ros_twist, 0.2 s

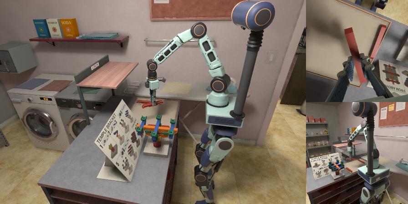R 480 47 180, 1 0 -100, -60 80 -1, 19. Base. Camera 182 1160 844, 22 -84 -50, -97 -24 -3

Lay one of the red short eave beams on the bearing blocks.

twist: {linear: {x: -0.131, y: 0.193, z: 0.105}, angular: {x: 0.00, y: 0.01, z: 0.72}}
gripper: {position: 0.010}
cmd_vel: {linear: {x: 0.000, y: 0.000}, angular: {z: 0.00}}
